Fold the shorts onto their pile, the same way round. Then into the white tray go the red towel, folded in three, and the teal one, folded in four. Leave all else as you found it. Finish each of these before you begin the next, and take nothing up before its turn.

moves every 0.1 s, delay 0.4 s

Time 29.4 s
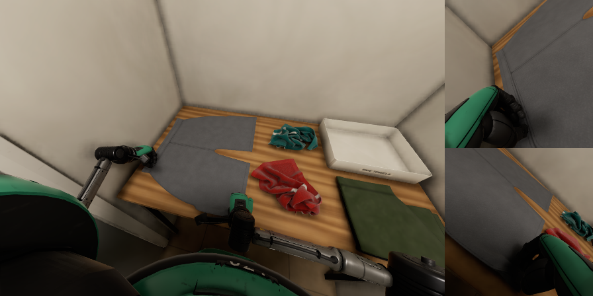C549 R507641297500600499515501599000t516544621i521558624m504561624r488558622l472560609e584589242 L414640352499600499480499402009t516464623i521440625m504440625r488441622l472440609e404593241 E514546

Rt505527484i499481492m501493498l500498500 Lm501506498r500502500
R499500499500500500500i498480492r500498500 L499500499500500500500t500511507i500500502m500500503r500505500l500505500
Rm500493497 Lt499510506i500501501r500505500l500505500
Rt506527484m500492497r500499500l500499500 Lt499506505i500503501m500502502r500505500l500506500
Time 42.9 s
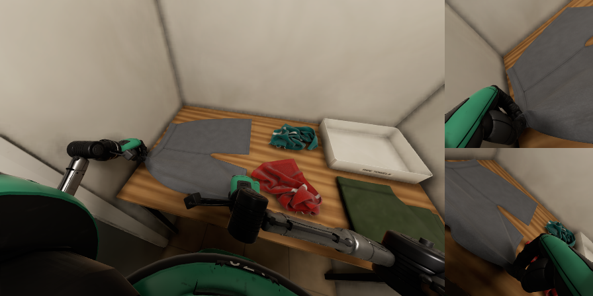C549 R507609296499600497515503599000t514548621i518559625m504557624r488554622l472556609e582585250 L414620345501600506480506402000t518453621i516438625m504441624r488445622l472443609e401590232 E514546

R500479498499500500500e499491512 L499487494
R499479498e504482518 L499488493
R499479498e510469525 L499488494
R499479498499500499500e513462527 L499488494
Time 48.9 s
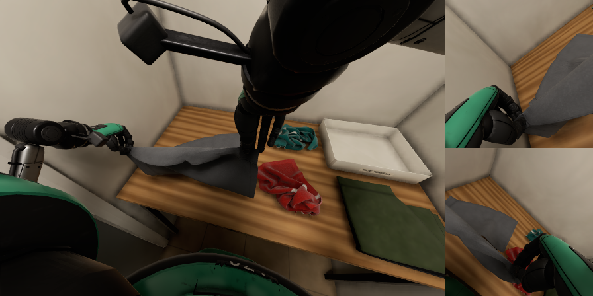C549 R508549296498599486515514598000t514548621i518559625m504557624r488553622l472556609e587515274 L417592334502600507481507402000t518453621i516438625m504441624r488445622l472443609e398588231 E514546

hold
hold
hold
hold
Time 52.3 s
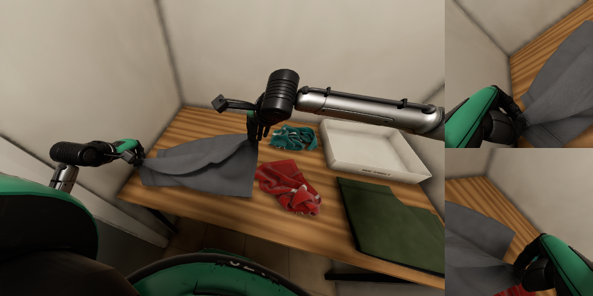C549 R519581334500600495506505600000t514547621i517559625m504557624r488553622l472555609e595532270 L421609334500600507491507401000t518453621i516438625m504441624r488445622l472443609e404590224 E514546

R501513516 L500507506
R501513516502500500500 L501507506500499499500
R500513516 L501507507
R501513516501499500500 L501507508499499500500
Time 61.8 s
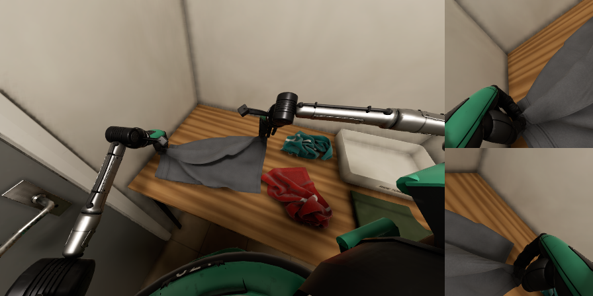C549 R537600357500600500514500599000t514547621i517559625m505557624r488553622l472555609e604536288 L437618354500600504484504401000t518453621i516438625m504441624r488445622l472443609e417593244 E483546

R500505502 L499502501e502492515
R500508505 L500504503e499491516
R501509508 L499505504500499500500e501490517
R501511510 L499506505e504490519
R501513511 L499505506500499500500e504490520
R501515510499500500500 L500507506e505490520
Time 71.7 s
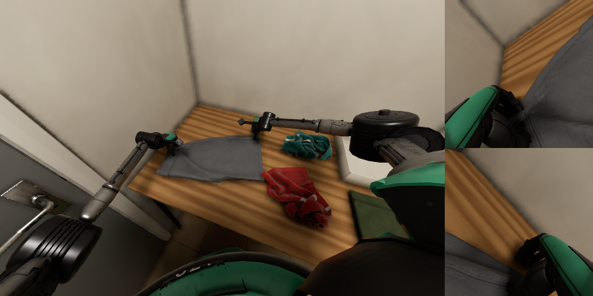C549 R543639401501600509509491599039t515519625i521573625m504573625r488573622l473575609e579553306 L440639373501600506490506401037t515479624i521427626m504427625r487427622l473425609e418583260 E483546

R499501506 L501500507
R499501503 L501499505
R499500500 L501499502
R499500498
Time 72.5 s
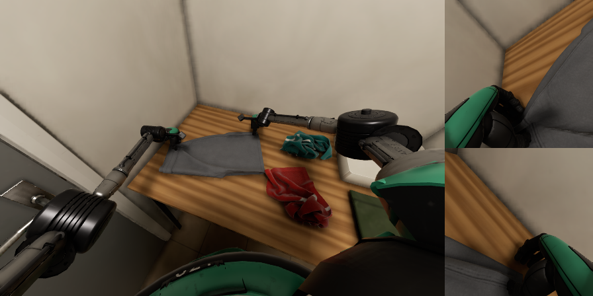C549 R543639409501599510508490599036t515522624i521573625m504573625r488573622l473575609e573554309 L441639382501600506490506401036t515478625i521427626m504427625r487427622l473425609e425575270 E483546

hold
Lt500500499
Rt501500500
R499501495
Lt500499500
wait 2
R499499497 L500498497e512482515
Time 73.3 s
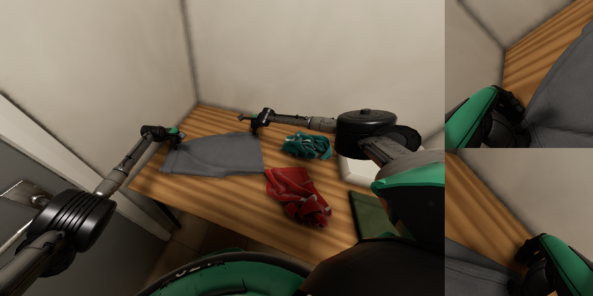C549 R543639409501599510508490599036t515522624i521573625m504573625r488573622l473575609e572554309 L441639382501600506490506401037t515479624i521427626m504427625r487427622l473425609e426574270 E483546

R499496499 L501496500501500499500e513480516
R499493500 L500492502502500499500e515480517
R499490500 L503490502e517481516
R498487499499499500500 L502487500502500500500e513483513
R496485497t499500500 L501486497501499500500e509487510
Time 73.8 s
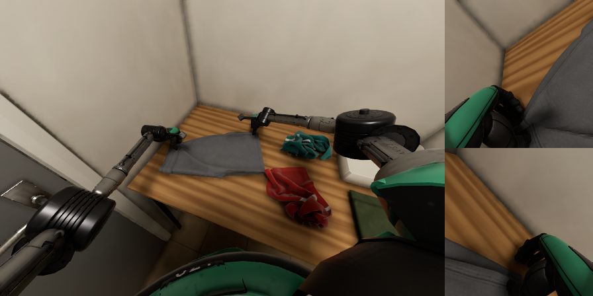C549 R543639410501599510508490599037t515521624i521573625m504573625r488573622l473575609e572554309 L441639383501600506490506401037t515479624i521427626m504427625r487427622l473425609e425574270 E483546

R495484496500498500500 L501485495501498500500e507489508
R494485495500496499500 L503486493500497500500e507491507
R493484494500495500500 L504485492500496500500e508492507
R493485493500494500500 L505486492500495499500e509494506
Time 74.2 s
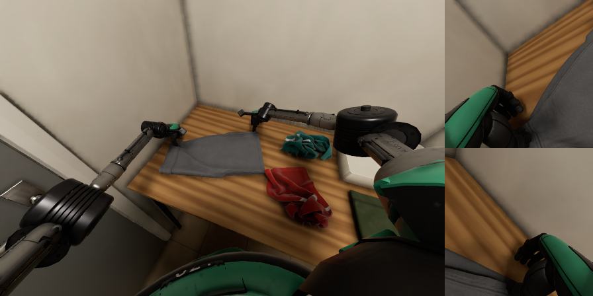C549 R543635412501600510507490599036t516522624i521573625m504573625r488573622l473575609e571553309 L442635385501600509490509401036t515479624i521427626m504427625r487427622l473425609e424571272 E483546

R492484492500492500500 L508486491501495499500e510495506
R491485490499491500500 L508486490500494500500e511496507
R491486488500492500500 L507486491500494500500e512495508
R491489487500492500500 L507489490500494500500
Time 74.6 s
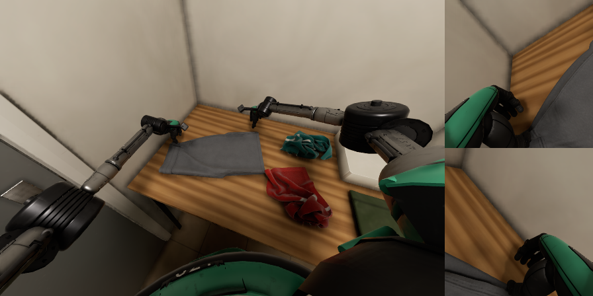C549 R541628412500599510502490599036t515522624i521573625m504573625r488573622l473575609e574549309 L444628384500600509495509401036t515478624i521427626m504427625r487427622l473425609e420571271 E483546

R492491489499493500500 L505491491500495500500
R494495491499495500500 L503495493500497500500
R496498493 L501498496
L500499497
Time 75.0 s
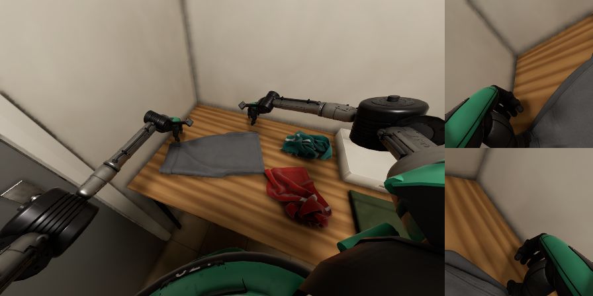C549 R538621410499599511490489599036t515522624i521573625m504573625r488573622l473575609e578546308 L447623381500600509503509400036t515478624i521427626m504427625r487427622l473425609e418573269 E483546

R498500495
hold
hold
hold
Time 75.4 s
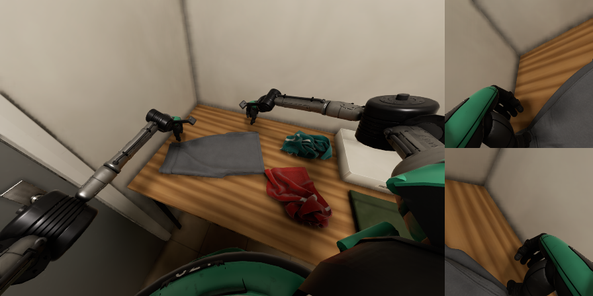C549 R536619408498599510484490598036t515522624i521573625m504573625r488573622l473575609e580545308 L449620380499600509507509401036t515478624i521427626m504427625r487427622l473425609e417574268 E483546

R496499494500498500500t500499500 L502499496500497499500t500501500
R493498493500495500500i500501500r500501500l500501500 L505497493500495499500i500499500m500499500r500499500l500499500
R490495492500492499500 L509495490500493500500
R488493491499489499500t500498500i500502500m500501500r500502500l500502500 L511494488500491500500t500502500i500499500m500498500r500498500l500498500
R485492490499487500500 L515493485500489500500i500499500m500499500
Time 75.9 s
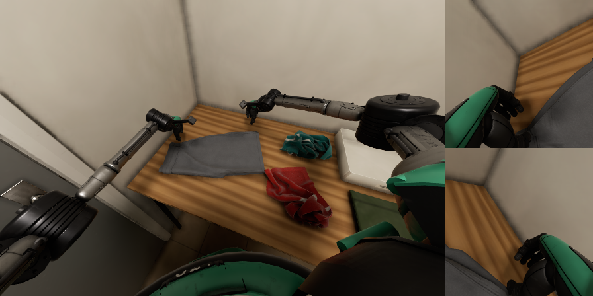C549 R536619408498599510484490598036t515522624i521573625m504573625r488573622l473575609e580545308 L449620379499600509508509401036t515478624i521427626m504427625r487427622l473425609e417574268 E483546

R483492490500485500500t500498500m500502500r500502500l500502500 L516492484500487500500t500502500i500498500m500499500r500498500
R482491489500485500500i500501500 L516491484500486500500i500499500l500499500
R482490489500485500500t500498500i500502500m500502500l500502500 L517491483500486500500t500502500i500498500m500498500r500498500l500498500
R482490490499485500500r500501500 L517492483500486500500i500499500
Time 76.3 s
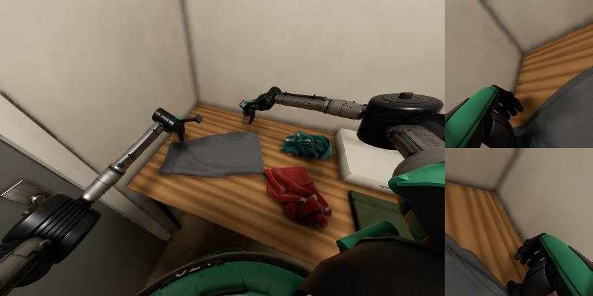C549 R532617407497600509470490595039t515520624i521574625m504574625r488575622l473576609e581544307 L453618376499600509519509402039t515480624i521426626m504426625r487425622l473423609e418575267 E483546

R482491490499484500500t500498500i500502500m500502500r500502500l500502500e490504503 L517491484500487500500t500502501i500498500m500498500l500498500
R482490490500484500500 L516491484499487500500r500499500e527487516
R482490490500485499500t501498500i500501500m500502500r500502500l500502500 L517491484499487500500t500502500i500498500m500498500r500498500l500498500e524483518
R483491490500485499500i500501500l500501500 L516491484500486500500l500499500e524481519
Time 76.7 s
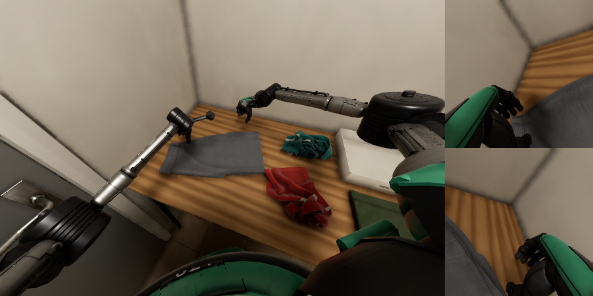C549 R525613404495600509450490586043t514518624i521576625m504576625r487576622l472578609e581543308 L461614369497600508539509408043t515482624i521424626m504424625r487423622l473421609e422578266 E483546

R483490491500485500500t500498500i500502500m500502500r500502500l500502500 L517491483500486500500t500502500i500498500r500498500l500499500e527481518
R483490491500485500500l500501500 L516490484499487500500i500499500m500499500l500499500e529480518
R484491490500485499500t500498500i500502500r500502500l500502500 L517491484499487499500t500502500i500498500m500498500r500498500l500498500e530480517
R483490490500484499500m500501500l500501500 L516491483500486499500i500499500e531480516
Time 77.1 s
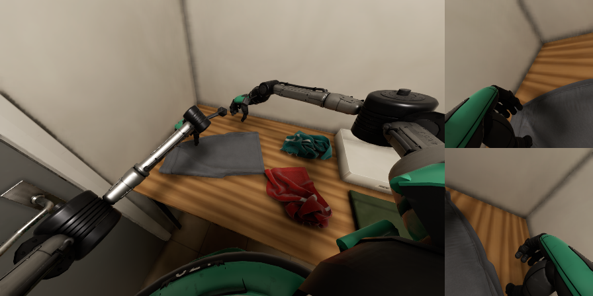C549 R518609402494600507432491572047t515516624i521577625m504578625r487578622l472580609e578543309 L469610363495600507556508418047t515484625i521422626m504422625r487422622l473419609e427576269 E483546

R483489491500484499500t500498500i500502500m500502500l500502500 L516490483500486500500i500498500l500498500e533479515
R483490491500485499500r500501500l500501500 L516491484499487500500r500499500e535478514
R483491491500485499500t500498500i500502500m500502500r500502500l500502500 L516491484499487500500t500502500i500498500m500498500r500498500l500498500e536478513
R483490491500485499500l500501500 L516491483500487500500l500499500e536478511
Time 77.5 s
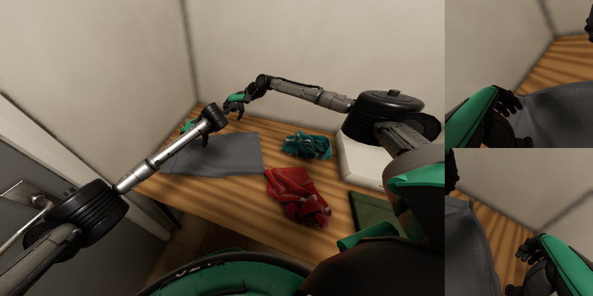C549 R511606399493600505417491555050t515514624i521580625m504579625r487580622l472582609e574544310 L476606357495600506572508431051t515486624i521420626m504420625r487420622l473418609e432572273 E483546

R484491490500485499500t500498500l500501500 L517491483500487499500l500499500e535474511
R486491491500487500500 L516491485500488499500i500499500e529459516
R487493491500489500500i500501500m500501500r500501500l500501500 L512493487500490499500t501501500m500499500r500499500l500499500e526454517
R490494492500491499500 L507494490500492499500e526463511
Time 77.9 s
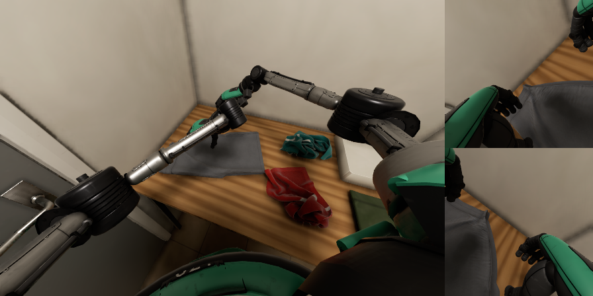C549 R504602397493600503406492534054t515512624i521582625m504582625r487582622l472584609e568544313 L484602350493600504584508447054t515487624i521418626m504419625r487418622l472416609e438567276 E483546

R493495494501493499500 L505495492499494499500e528475505
R497497495 Le527486502
hold
hold
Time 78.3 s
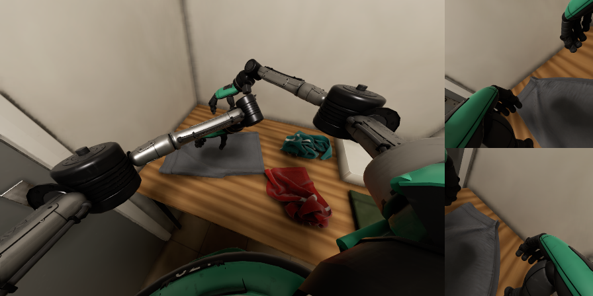C549 R498599394492600501402492516057t515511624i521582625m504582625r487583622l472585609e560544315 L490599345493600504592508462056t515489624i521418626m504417625r487417622l472415609e442555282 E483546

L498501497500500500500
R500500495 L498502497
R500505495e488511501 L498506497e523499500
R500512496e487525501 L499512497e522506501
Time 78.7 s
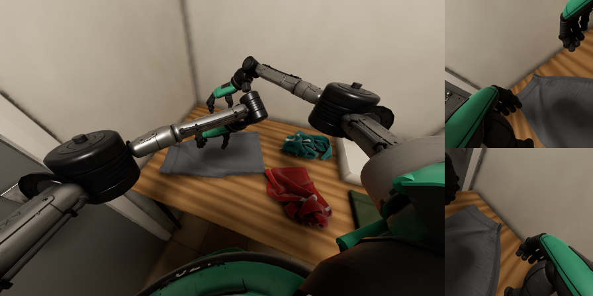C549 R496598394492600501401492511057t515511624i521583625m504583625r487583622l472586609e557543316 L491598344493600502594507465057t515489624i521417626m504417625r487417622l472414609e443549283 E483546

R500521495499500500500e488534502 L498520497e521513503
R499527496e489537502 L498526498e520516504
R499527497e490535503 L498526499e519515505
R500523496500500499500e492531503 L499523498e519515505
R500518496e494527504 L498520497e518514505
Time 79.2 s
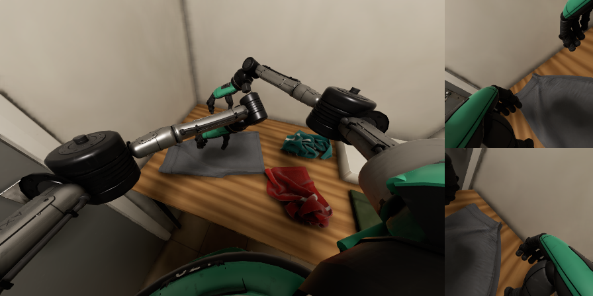C549 R497598394493600502401492511057t515511624i521583625m504583625r487583622l472586609e557547315 L491599344493600502594507466057t515489624i521417626m504417625r487417622l472414609e444550283 E483546

R500518497e494527504 L498520497e518514505
R500520497e495527504 L498520498e518514506
R499520497e496527504 L499521498e518515506
R500519498e496528504 L499520498e517515506
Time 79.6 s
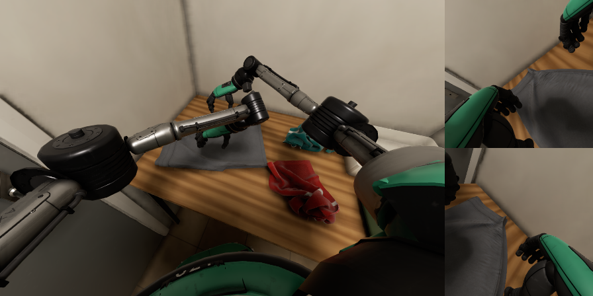C551 R498600391493600500401493511057t515511624i521583625m504583625r487583622l472586609e557553312 L492600341493600502594507465057t515489624i521417626m504417625r487417622l472414609e444548282 E483546

R500519498e495530504 L499520497e516515507
R500514497e496530505 L498516497e515514508
R499507497501500500500e496523504 L498509498e515509506
R500500498e494509503 L499502498
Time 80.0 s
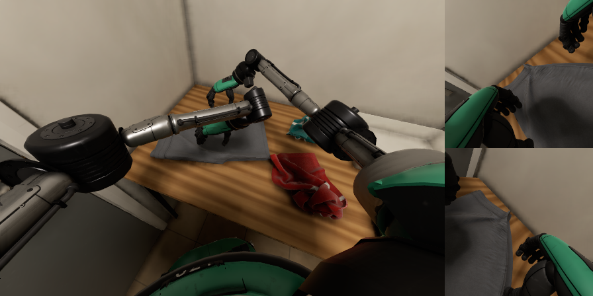C553 R499599388493600500401493511057t515511624i521583625m504583625r487583622l472586609e559557310 L494599338493600502594507465057t515489624i521417626m504417625r487417622l472414609e444545282 E483546

hold
hold
hold
hold
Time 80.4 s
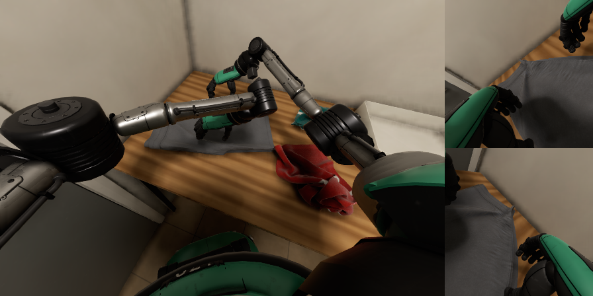C555 R501595384493600501401493512057t515511624i521583625m504583625r487583622l472586609e561560306 L495595334493600502594507465057t515489624i521417626m504417625r487417622l472414609e443541282 E483546

R499504498 L498504498
R499505497 L498505497
R499507496 L498507497
R499509496500500499500 L498509497
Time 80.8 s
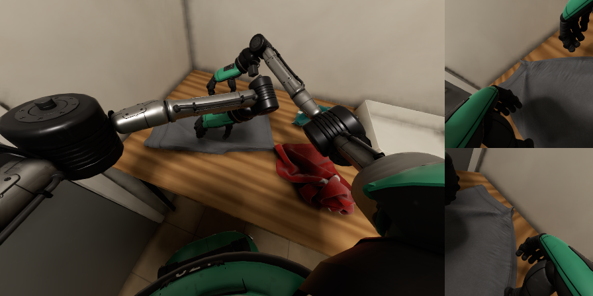C555 R501594384493600502401493511057t515511624i521583625m504583625r487583622l472586609e560561307 L495594334493600502594507465057t515489624i521417626m504417625r487417622l472414609e443541282 E483546

R499512497 L498512497500501499500
R500513497 L498513497
R500513497500500499500 L498513497
R500512497 L498513497500500499500
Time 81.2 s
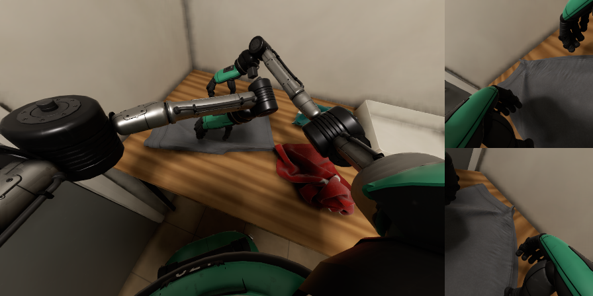C555 R500596384493600501401493511057t515511624i521583625m504583625r487583622l472586609e560561306 L495595334493600502594507465057t515489624i521417626m504417625r487417622l472414609e444541282 E483546

R499511496500499499500 L498512497
R499510496 L498511497
R499508497 L498508498
R500506497499500499500 L498505498
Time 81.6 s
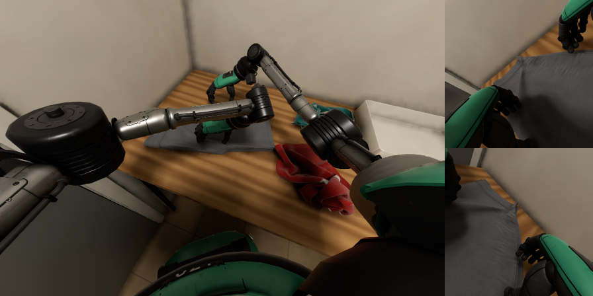C555 R500601383494600501401494511057t515511624i521583625m504583625r487583622l472586609e560563305 L495600333494600502593506465057t515489624i521417626m504417625r487417622l472414609e443544281 E483546

L499503498
hold
hold
L498501497
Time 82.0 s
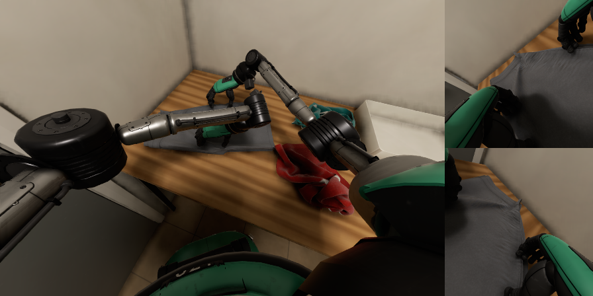C555 R500605383494600501401494510057t515511624i521583625m504583625r487583622l472586609e559564305 L495604333495600502593506465057t515489624i521417626m504417625r487417622l472414609e443546281 E483546

hold
hold
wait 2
R500502497 L498502498
R500504497 L498503498
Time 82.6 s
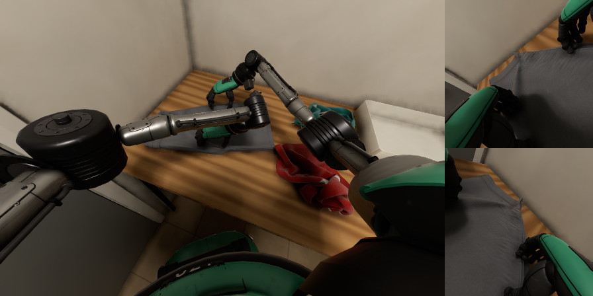C555 R500606383495600500401495510057t515511624i521583625m504583625r487583622l472586609e558564305 L495605333495600502593506465057t515489624i521417626m504417625r487417622l472414609e443546281 E483546

R500504498 L498504498
R499503498 L499505497
R499503497 L499505497
R500504497 L498504498
R500504498 L498504498
R500505498 L498504498
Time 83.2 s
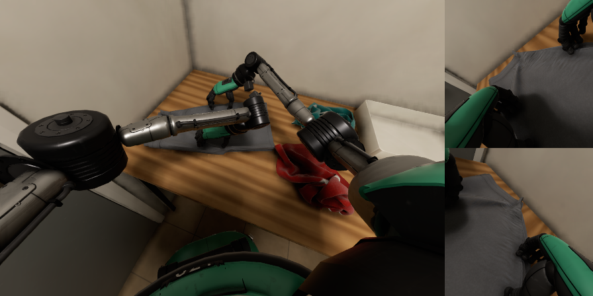C555 R500607383495600500401495510057t515511624i521583625m504583625r487583622l472586609e558564305 L495606333495600502593505465057t515489624i521417626m504417625r487417622l472414609e443547281 E483546

L498504498
R500504497 L498504498t499500500
L498505499
hold
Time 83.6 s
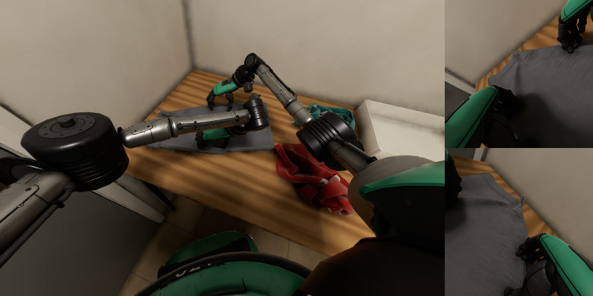C555 R500608383495600500401495510057t515510624i521583625m504583625r487583622l472586609e558564305 L495608333495600502593506465057t515489624i521417626m504417625r487417622l472414609e444548281 E483546

L498504498
Rt501501500
R500505498
hold
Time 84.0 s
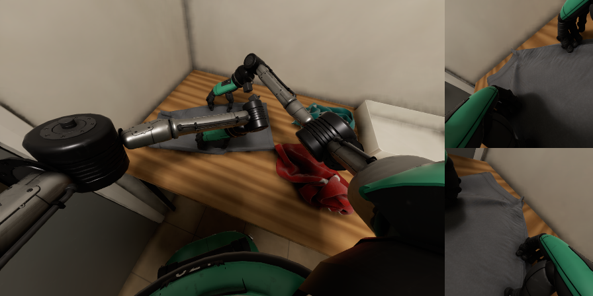C555 R500608383496600500401496510058t514510624i521583625m504583625r487583622l472586609e557564305 L495608334495600502593505465057t515489624i521417626m504417625r487417622l472414609e444548281 E483546

Rt501501501
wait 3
Rt501503500i500498500m500498500r500498500l500498500 Lt500498500i500502500m500502500r500502500l500502500
Rt501505500i500497500m500499500r500494500l500493500 Lt500493500i500503500r500506500l500506500
R500504497t501515499i500492500m500496500 L498505498t501486499i499507500m500504500l500506500
Rt502524496i500488499m500494499r500495500 Lt501482498i499508499m501504499r500505500l500504500
R500504498t502526495i500487499m500492499r500496500l500497500 Lt501484498i500508499m500505499r500504500l500504500
Rt501516497i500491499m500492499r500493500l500494500 Lt501491499m500505500r500506500l500506500
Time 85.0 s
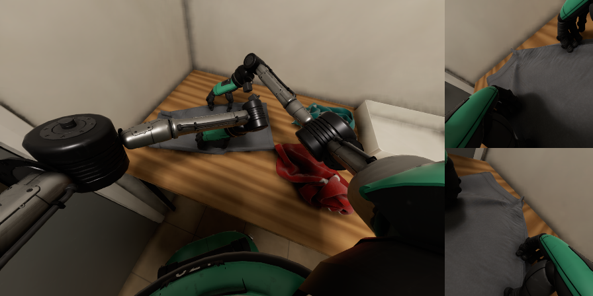C555 R500608383496600500401496510057t515510625i521582625m504582625r487583622l472585609e557564306 L495608334496600502593505465057t515489624i521418626m504417625r487417622l472415609e444548281 E483546

R499503498t500504500m500493500r500492500l501492500 Lt500498500m500505500r500506500l500506500
Rt499497501m500495500r500492500l501492500 Lt500501501r500505500l500505500
R500503498t499496501i500499500r500494500l500494500 Lt500501501r500504500l500503500
R500504498t499495502i500500501l500496500 L498504498t500502500m500502500l500502500
